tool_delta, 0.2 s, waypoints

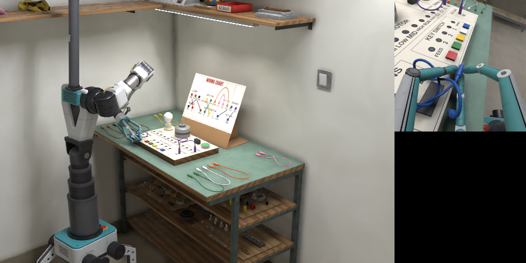R -337 1069 2832, 61 49 -63, -78 21 -59, 8, tips 0 -11 199, 8 7 199, -8 5 198. Base. Camera 1935, 0 34 94, 100 0 0

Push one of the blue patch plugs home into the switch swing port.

R536490495498482503492t500513496i487490494m512492495 B500500500
